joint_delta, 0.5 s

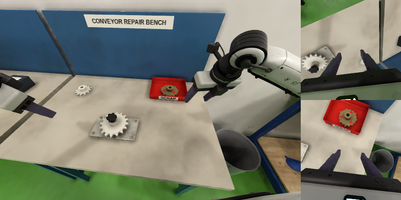R joints 72 59 -57 125 -108 99 61, 457 -260 166, 37 -2 -93, -5 -100 0, 76. L joints 93 73 -77 123 -103 92 -160, 459 340 196, 40 10 -91, 42 86 28, 71. Torso joints 386. Base. Head -9 45. Camera 150 -12 497, 70 -10 -71, -15 -99 0

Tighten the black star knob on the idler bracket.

done
